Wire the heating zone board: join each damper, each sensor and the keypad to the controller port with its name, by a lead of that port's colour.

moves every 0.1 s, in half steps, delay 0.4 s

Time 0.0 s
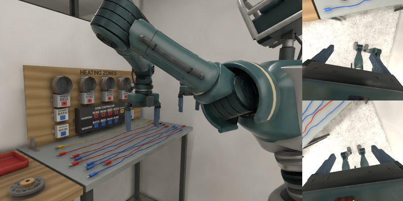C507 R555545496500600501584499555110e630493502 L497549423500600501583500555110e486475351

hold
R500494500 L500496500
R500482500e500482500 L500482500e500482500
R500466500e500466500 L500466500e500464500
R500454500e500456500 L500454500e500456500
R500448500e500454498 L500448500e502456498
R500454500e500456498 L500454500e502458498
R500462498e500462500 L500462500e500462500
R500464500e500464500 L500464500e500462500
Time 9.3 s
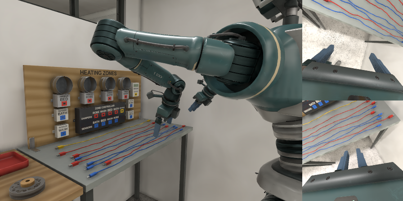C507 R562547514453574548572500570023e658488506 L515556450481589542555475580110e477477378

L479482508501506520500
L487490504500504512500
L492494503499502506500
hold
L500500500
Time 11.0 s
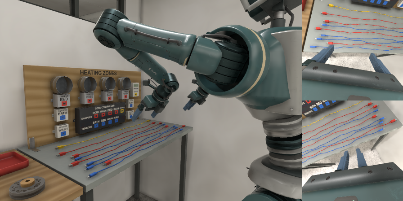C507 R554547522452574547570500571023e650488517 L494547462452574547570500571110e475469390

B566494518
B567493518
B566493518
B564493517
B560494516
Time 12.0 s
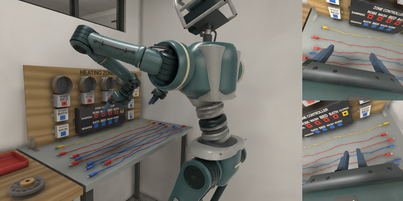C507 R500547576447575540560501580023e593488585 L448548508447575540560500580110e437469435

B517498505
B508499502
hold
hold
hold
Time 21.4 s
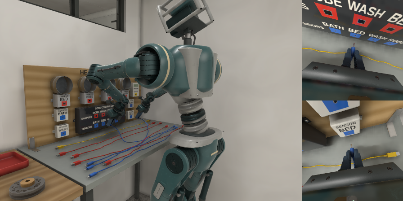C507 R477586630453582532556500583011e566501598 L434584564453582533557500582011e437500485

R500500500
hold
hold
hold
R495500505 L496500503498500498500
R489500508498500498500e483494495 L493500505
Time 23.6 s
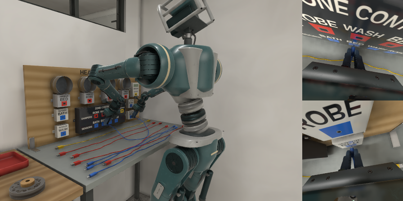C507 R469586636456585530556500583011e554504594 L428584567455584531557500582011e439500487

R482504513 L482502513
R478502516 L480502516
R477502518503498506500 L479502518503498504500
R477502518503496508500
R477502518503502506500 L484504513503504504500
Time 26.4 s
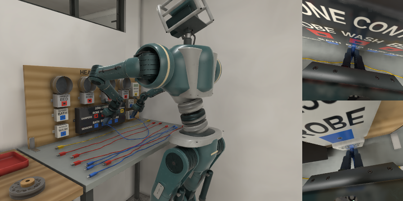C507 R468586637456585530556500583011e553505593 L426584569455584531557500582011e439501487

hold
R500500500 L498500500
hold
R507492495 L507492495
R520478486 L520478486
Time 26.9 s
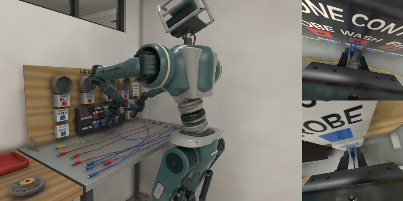C507 R468586637456585530557500582024e553505594 L427584569455584531557500582025e439501487

R541466477 L534460472500498500500
R561464465500504500500 L549444457500496500500
R563472465500514500500 L551440442500488500500
R550484475500526500500 L538446428500474500500
R538494485500534500500 L515460420500466500500
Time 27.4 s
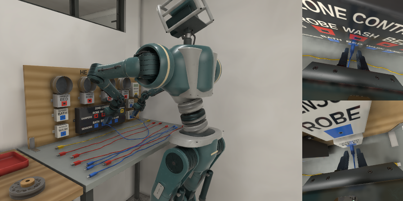C507 R471583635456585530557500582024e556502595 L430580567455584531557500582025e438499486

R533498490500536500500 L489478415500462500500e484478466
R530498489500536500500e506492501 L473492413500462500500
R533498490500538500500 L463500417498462500500
R531498491500538500500 L458502424498462500500
R531502491500536500500 L459506426498464500500
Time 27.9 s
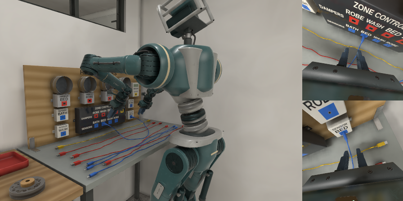C507 R485578628463584539572500569024e570493600 L438567548450584522540499592025e433489478

R531500491502536500500 L461504428500464502500
R531498491502536500500 L461504428500464502500
R531498491500536500500 L461504430498464500500
R531498493500536500500 L464504431498464500500
R532498495500536500500 L464504431500464502500
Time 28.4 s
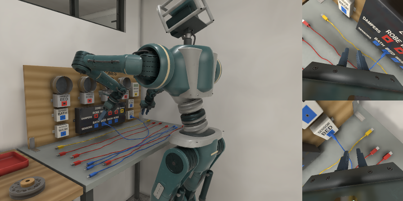C507 R494577626478584550592500540024e571493600 L428567527445583503506500600025e428487466

R532496496500536500500 L464504431500464502500
R531492503502536500500 L463502429498464500500
R526490512502536500500 L463502429498464500500
R522492519500536500500 L463504429500464502500
R518498523500536498500 L463506427500464502500
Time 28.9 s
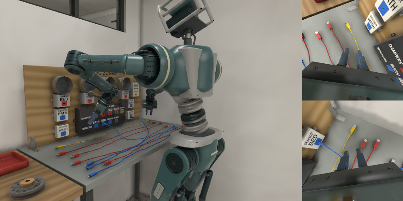C507 R503576623496583555600500506024e570494600 L417568507446583484471500596025e425488454

R514508524500536498500 L463510425498464500500
R510518521502536500500 L460514424498464500500
R509526517502534500500 L463532429498464500500
R508532513500534500500 L472558444498466500500
R508538513500528500500 L479570461500472502500e500528510
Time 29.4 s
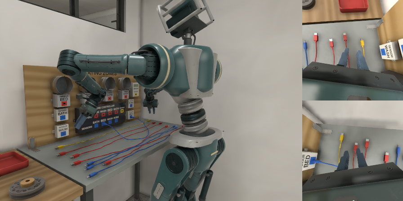C507 R509575628518583553595500468024e566496599 L406569485456583465437500578025e424490438

R508542513502516500500 L486564476500484502500e500524512
R508536511502508500500 L492546487e500520512
R505524507500502500500 L497528492
R503514504 L497512496
L500504500
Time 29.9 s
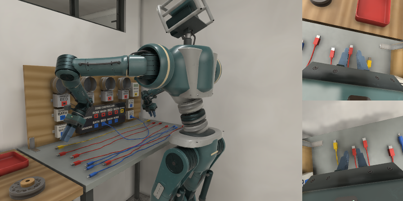C507 R512583632532582547583500444024e560502597 L399582472466582454419500558025e424495435

hold
R500500500 L500500500
hold
hold
R500480500
R500460498500496500500
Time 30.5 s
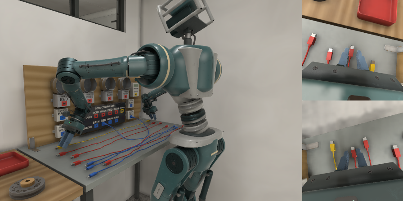C507 R513588633533582547582500443024e558505596 L398588470467582453418500558025e425498436

R497456496500482500500
R497466492500470500500
R496472487500466500500
R497476480500464500500
R496484478500464500500
R496490476500466500500e523478506
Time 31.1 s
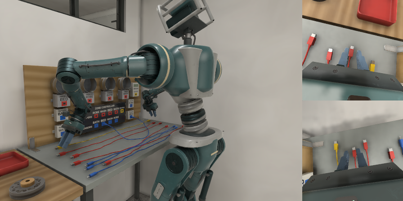C507 R512581633528582550587500451024e561501597 L398588470467582453418500558025e424498436

R494492475500464500500e521482504
R492494477500464500500
R484498480500466500500
R479500483500466500500
R472500489500464500500
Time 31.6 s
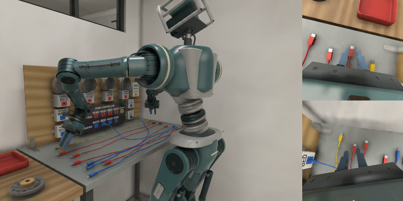C507 R511575626508582557599500486024e572494600 L398588470467582453418500558025e425498436

R471500497500464500500
R470502503500464500500
R470502505500464500500
R470502505500466500500
R471502507500466500500
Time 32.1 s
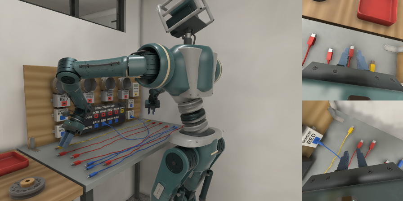C507 R505575622490582556599500517024e575492601 L398588470467582453418500558025e425498436

R469504507500464502500
R471504507500464502500
R471504509500464500500
R469502509500464500500
R469504507500464500500
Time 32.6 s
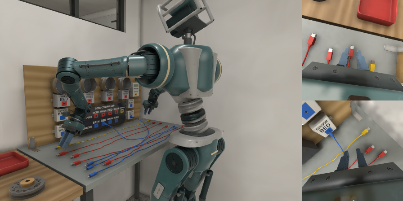C507 R497576624472582550587500549024e576492601 L398588470467582453418500558025e425498436

R466506512500466500500e486506498
R451508521500474500500e467512496
R440510527500484500500
R438508527500492500500
R448506525
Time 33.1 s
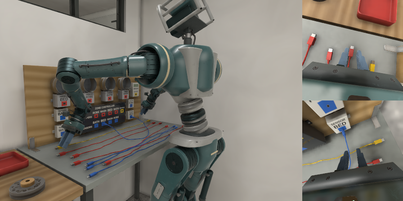C507 R489577626457582537565500576024e575491601 L398588470467582453418500558025e425498436

R467506518
R482502511
hold
R498500500
hold
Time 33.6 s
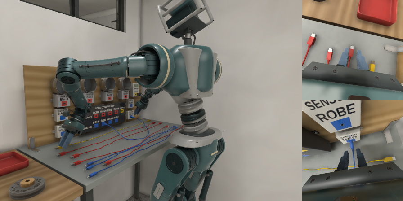C507 R474579633453582532557500582024e562495598 L398588470467582453418500558025e424498436

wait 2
R498504502
R494510503
R491514506
R489518506
R489520508
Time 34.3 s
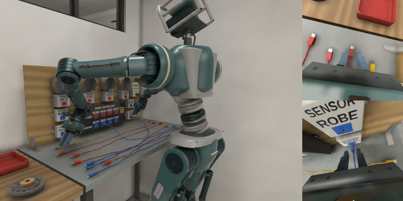C507 R472580634453582532557500582024e560496597 L398588470467582453418500558025e425498436

R489518506
R491516506
R493512505
R497508505
R498504502
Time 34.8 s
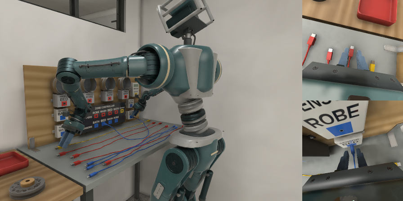C507 R470584636453582532557500582024e555501595 L398588470467582453418500558025e424498436

hold
hold
R500500500500500500476
hold
hold
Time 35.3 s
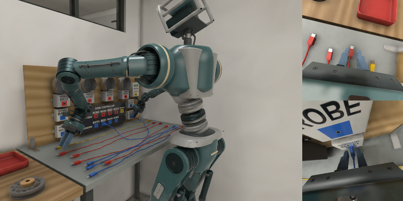C507 R468587637453582532557500582024e554503594 L398588470467582453418500558025e424498436

hold
hold
hold
hold
hold
R494500503500500498500
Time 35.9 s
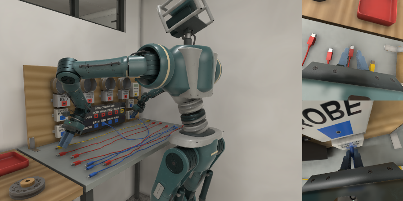C507 R468587637453582532557500582011e554503594 L398588470467582453418500558025e424498436

R491500506497500496500
R487502508
R486502511
R486504511503498504500
R486504511503496504500
R486504511503500504500
R486504511503506504500
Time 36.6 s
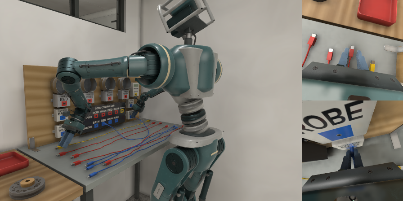C507 R468587637455584531557500582011e552504593 L398587470466582453418500558025e425498436

hold
R486504511503500504500
R486504511501498504500
hold
R484504511503500504500
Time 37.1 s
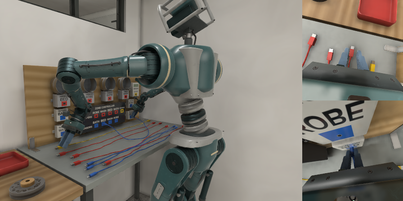C507 R468587637456584532558500582011e552505593 L398587470466582453418499558025e425498436

hold
hold
R491502506500500502500
R496500503500500500500
R500500500500500500500
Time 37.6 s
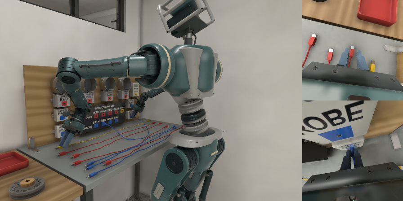C507 R468587637455584531557500582011e552505593 L398587470466582453418499558025e425498436

R502500498500500500500
hold
hold
R502500498498500500514
hold
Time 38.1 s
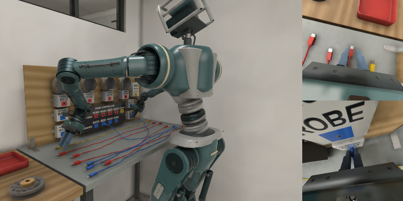C507 R468587637456584531557500582011e552504594 L398588470467582453418500558025e424498436

hold
hold
R502498500
R513484492
R527468483
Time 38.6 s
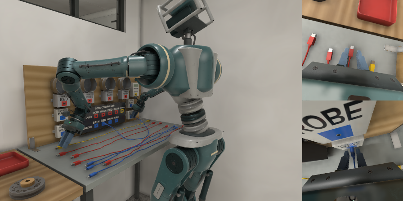C507 R468587637456584531557500582025e553504594 L398588470467582453418500558025e424498436

R543448476500502500500
R552436471500506498500
R551440477500520498500e560454516
R544450484500532500500e542470509
R537456490500536500500e529478505
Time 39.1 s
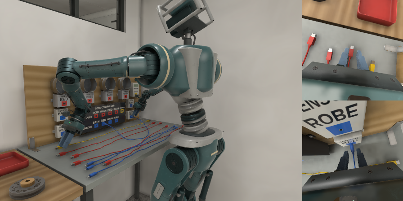C507 R474580634456584531558500582025e560496598 L398588470467582453418500558025e425498436

R535456490500536500500e521476502
R535458492500536500500
R535464494502536500500
R535464494502536500500
R536466496500536500500
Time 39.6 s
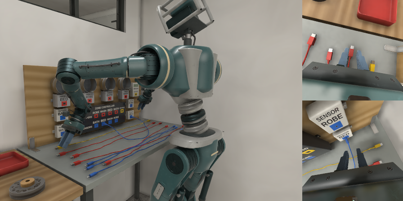C507 R485566629464584541575500566025e571488600 L398588470467582453418500558025e424498436

R538468497500536500500
R540474499500536500500
R541482505500536500500
R544496509500536500500
R538518510500536500500
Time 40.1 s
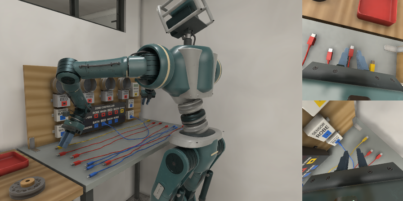C507 R495556627480583552593500536025e575482600 L398588470467582453418500558025e424498436

R528536509500536498500
R517544507502536498500
R513546506502536500500
R511548504502534500500
R509550505500536500500
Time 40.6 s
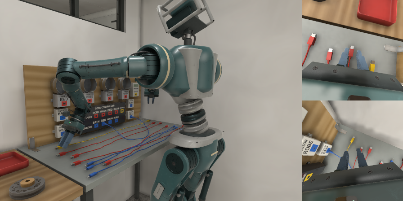C507 R506556629498583556600501502025e577481600 L398588470467582453418500558025e424498436

R509552505500536500500
R509554505500536500500
R511556504500536500500
R509558507502532500500
R510556508502522500500
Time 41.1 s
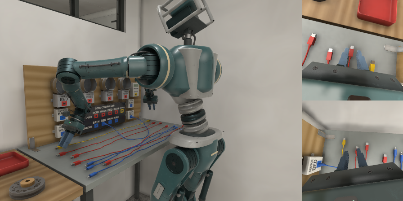C507 R509569631518582554595500468025e567489599 L398588470467582453418500558025e424498436

R508550509500510500500
R505534507
R503518506500500500500
R503508504
hold
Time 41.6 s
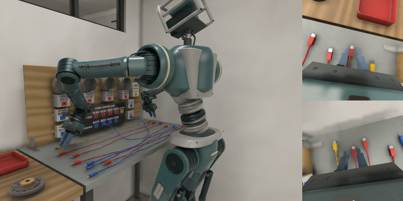C507 R512585633533582547582500443025e557501596 L398588470467582453418500558025e424498436

R500500500
hold
hold
hold
hold
R498498500
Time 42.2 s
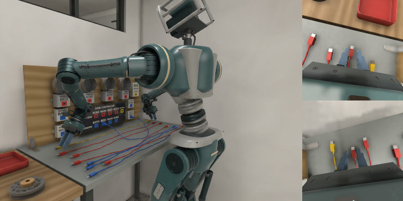C507 R513588633533582547582500443025e557503596 L398588470467582453418500558025e424498436

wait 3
R500510500 L500510500
R498522498 L500520500500498500500
R498530498 L502528500
R500530500 L500530500
R500526500 L500526500
